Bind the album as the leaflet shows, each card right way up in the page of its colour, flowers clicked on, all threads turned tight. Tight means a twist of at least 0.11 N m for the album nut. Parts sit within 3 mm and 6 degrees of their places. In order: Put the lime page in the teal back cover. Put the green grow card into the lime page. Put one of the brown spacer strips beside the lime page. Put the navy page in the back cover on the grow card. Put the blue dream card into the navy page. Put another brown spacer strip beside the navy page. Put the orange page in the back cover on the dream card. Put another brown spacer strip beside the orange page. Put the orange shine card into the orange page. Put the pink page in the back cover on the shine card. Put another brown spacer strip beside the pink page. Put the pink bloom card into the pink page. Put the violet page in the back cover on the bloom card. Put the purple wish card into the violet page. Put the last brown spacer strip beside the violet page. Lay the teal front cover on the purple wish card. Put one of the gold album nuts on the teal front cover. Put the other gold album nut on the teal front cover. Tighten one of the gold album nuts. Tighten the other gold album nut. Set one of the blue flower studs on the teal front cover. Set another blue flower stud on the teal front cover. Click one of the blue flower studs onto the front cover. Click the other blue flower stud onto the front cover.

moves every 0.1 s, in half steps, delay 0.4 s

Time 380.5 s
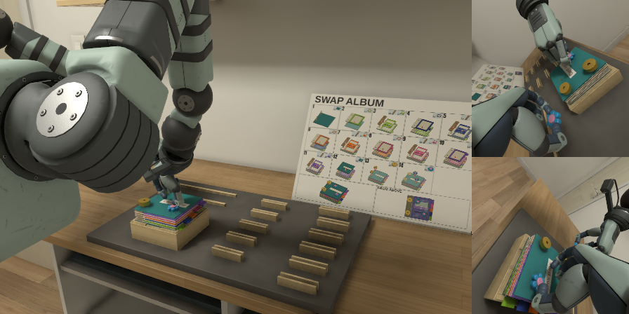C519 R464595445511599508434502575018t514518591i514561592m505537562r491534555e486482401 L449593476499600500405499532011t514477591i515446592m505462554r492465548e373504465

hold
Li500505497
hold
R500502496
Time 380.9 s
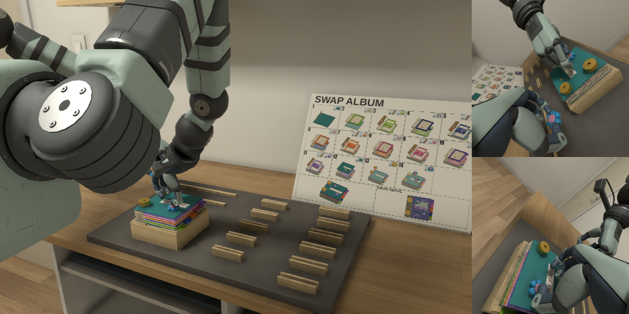C519 R463596446500600501430499572019t514518591i514561592m505537562r491534555e491485402 L450593476499600500405499532011t514477591i515446592m505462554r492465548e373504465

R500506496
R500510496502500500500
R500510498
R500512498
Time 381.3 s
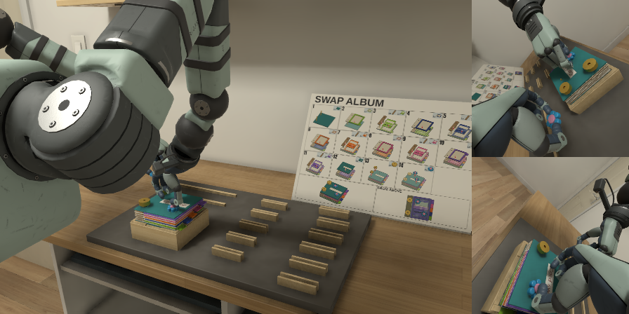C519 R463596446500600501431499572019t514518591i514561592m505537562r491534555e491485402 L449593476499600500405499532011t515477591i515446591m505462554r492465548e373504465

R500516498
R498520500
R498524500
R498526500
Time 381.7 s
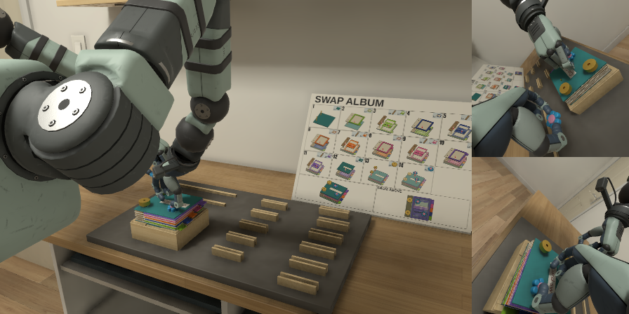C519 R463597446500600502430499572018t514518590i514561592m505537562r491534555e492486403 L449593476499600500405499532011t515477591i515446591m505462554r492465548e373504465

R498530500
R500500502500500500500t501498504
R498500502
Rt501497504
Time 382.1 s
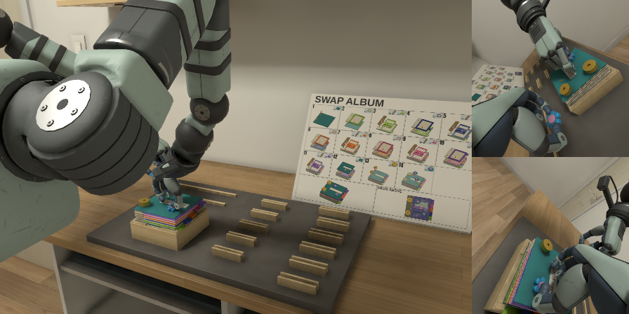C519 R463598445501600502431499572017t513519588i514561592m505537562r491534555e492487404 L450593475499600500405499532011t515477591i515446591m505462554r492465548e373504465

hold
hold
Rt500499503
R500508498500500502500
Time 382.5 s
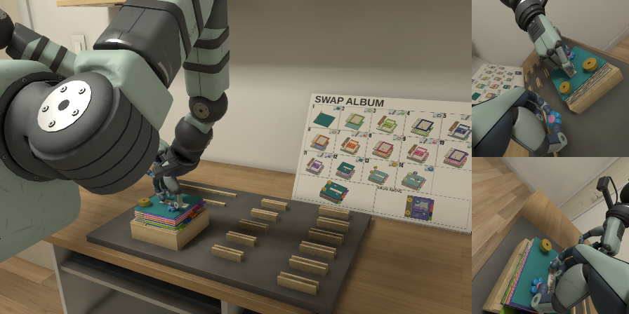C519 R463597446501600501431500572018t514518590i514561592m505537562r491534555e491486403 L449593476499600500405499532011t515477591i515446591m505462554r492465548e373504465

R506492494t500495503i500504500 L507500490500494500500
R517470491500500504500t499491502i499507499 L520502473498486500500
R541452487t499488502i499510502 L533502458496478500500
R570450477t499489504i499511506 L540502447496472500500
R591454471i500508506 L545502443496470500500
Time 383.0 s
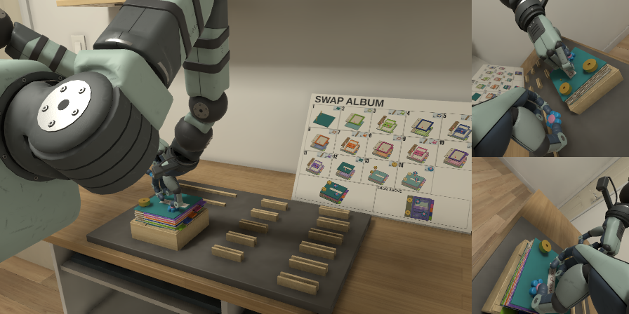C519 R463597446501600502431499572019t514517591i514561592m505537562r491534555e491486403 L449593476499600500405499532011t515477591i515446591m505462554r492465548e373504465

R597456471t500497503 L547504443496470502500
R596456473 L536508455496472502500
R594456473 L522514472498478502500
R592458473 L509512485500486502500
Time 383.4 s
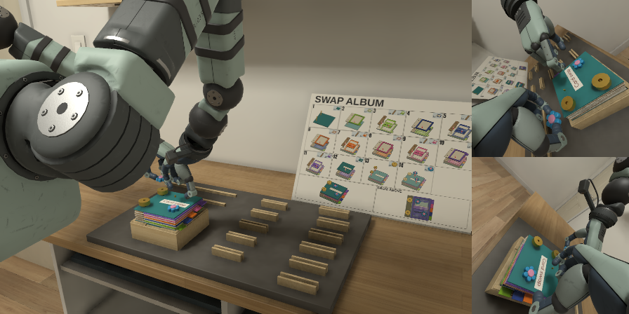C519 R472589444499600501431499572036t513506595i512572595m505537562r491534555e497480395 L456594468500600498401500517011t515477591i515446591m505462554r492465548e376503465

R592458475 L500506494500494500500
R582460476
R568468481 Lt499498498i501504498
R543480487
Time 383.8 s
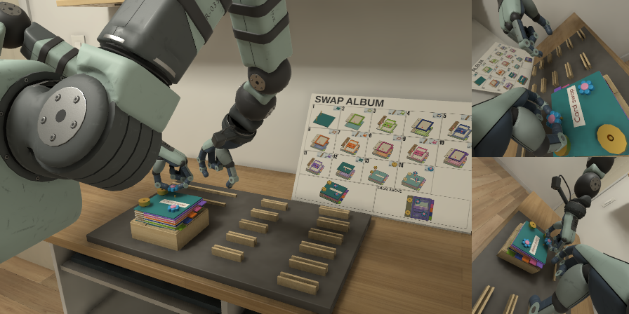C519 R493579437499600502431498572041t513503598i513576598m505537562r491534555e506476381 L464596459499600495400499496011t515477591i515446591m505462554r492465548e384503464

hold
R500496498
R496498500
hold
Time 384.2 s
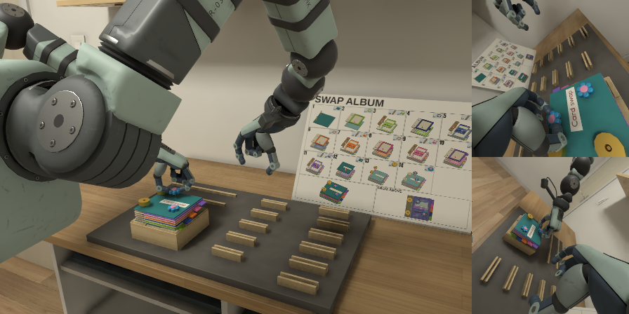C519 R512570432499600502431498572041t513503598i513576598m505537562r491534555e511475371 L464597458499600495400499494011t514477591i515446591m505462554r492465548e384504464

hold
hold
R496498498
hold
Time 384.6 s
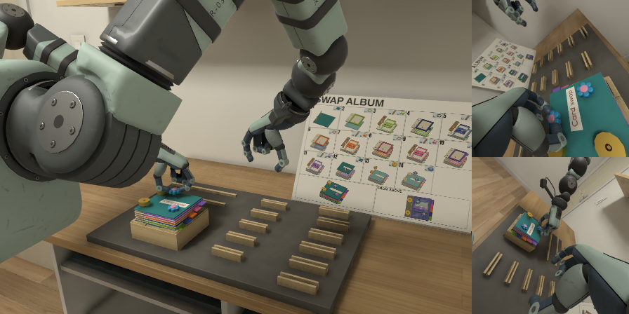C519 R514569432499600501431499572041t513503598i513576598m505537562r491534555e511474370 L464597458499600495400499494011t514477590i515446591m505462554r492465548e384504464

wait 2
L500500498498498502500
L500502498496496502500
L498504498496496502500
L498504498498496502500
L498502498498496502500
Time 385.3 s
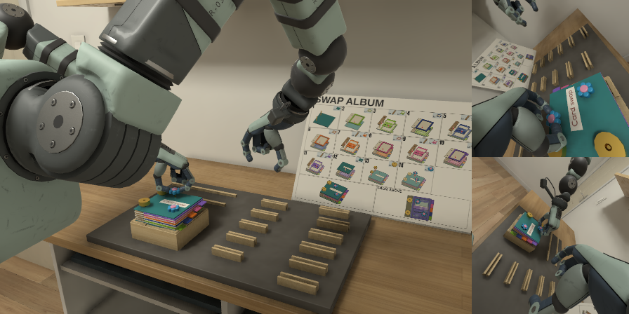C519 R514569431499600501431499572041t513503598i513576598m505537562r491534555e511474370 L464597458499600495400499494011t514477590i515446591m505462554r492465548e384504464

L498502498
L498504498
L498508500
L498510500
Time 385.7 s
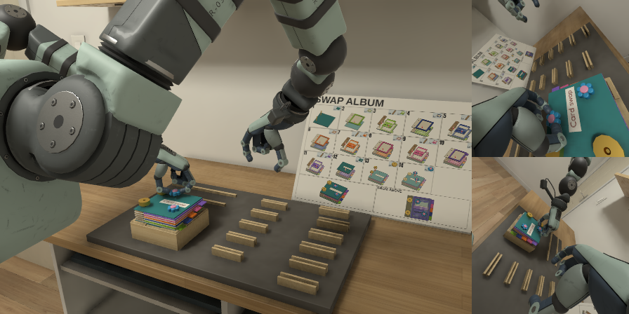C519 R514569432499600501431499572041t513503598i513576598m505537562r491534555e511474370 L464598458497600492401497490011t514477590i515446591m505462554r492465548e385504464

L498498500
Lt499499499i500504499
hold
L498500498
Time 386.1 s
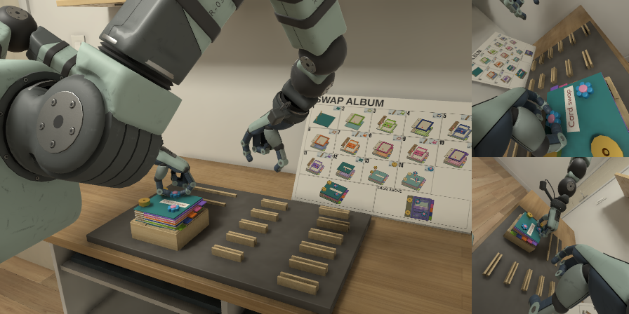C519 R514569431499600501431499572041t513503598i513576598m505537562r491534555e511474370 L464599458497600491401496490011t514477590i515446591m505462554r492465548e386505464

Lm500501501r500500501
hold
hold
L498500498498500502500i501503499
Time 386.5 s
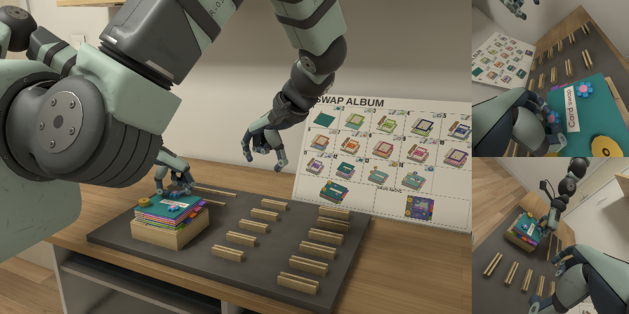C519 R514569431499600501431499572041t513503598i513576598m505537562r491534555e511474370 L464599458497600492401496490011t514478590i515446591m505462554r492465548e386505464

Lm500500501
L498500498496500502500
Lr500500501
L498502500498500502500
hold
